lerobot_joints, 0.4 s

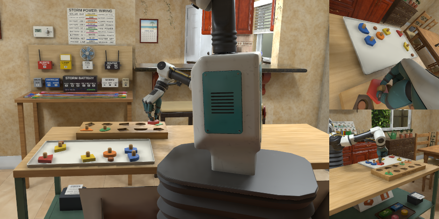R joints 29 69 74 100 -97 -70, 417 -551 101, 1 0 -100, 46 89 1, 3, tips 15 34 124, 16 59 125, 6 45 63, -10 42 57, -22 40 52. Torso joints 283. Base. Camera -95 854 461, 30 -93 -21, -95 -31 2
{"j1.pos": 29.0, "j2.pos": 69.0, "j3.pos": 74.1, "j4.pos": 99.9, "j5.pos": -96.7, "j6.pos": -70.1, "grip.pos": 4, "thumb_x.pos": 15.2, "thumb_y.pos": 33.8, "thumb_z.pos": 124.0, "index_x.pos": 15.7, "index_y.pos": 59.4, "index_z.pos": 125.0, "middle_x.pos": 6.4, "middle_y.pos": 45.2, "middle_z.pos": 62.6, "ring_x.pos": -9.6, "ring_y.pos": 41.8, "ring_z.pos": 56.7, "little_x.pos": -21.5, "little_y.pos": 40.4, "little_z.pos": 51.5, "t1.pos": 283.2, "forward.pos": 0.0, "left.pos": 0.0, "turn_left.pos": 0.0}

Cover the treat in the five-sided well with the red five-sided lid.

{"j1.pos": 30.4, "j2.pos": 69.3, "j3.pos": 67.6, "j4.pos": 98.9, "j5.pos": -99.6, "j6.pos": -76.0, "grip.pos": 0, "thumb_x.pos": 16.3, "thumb_y.pos": 46.3, "thumb_z.pos": 120.4, "index_x.pos": 17.7, "index_y.pos": 46.9, "index_z.pos": 121.1, "middle_x.pos": 6.4, "middle_y.pos": 44.8, "middle_z.pos": 63.1, "ring_x.pos": -10.2, "ring_y.pos": 42.1, "ring_z.pos": 56.3, "little_x.pos": -21.3, "little_y.pos": 40.9, "little_z.pos": 51.0, "t1.pos": 283.1, "forward.pos": 0.0, "left.pos": 0.0, "turn_left.pos": 0.0}
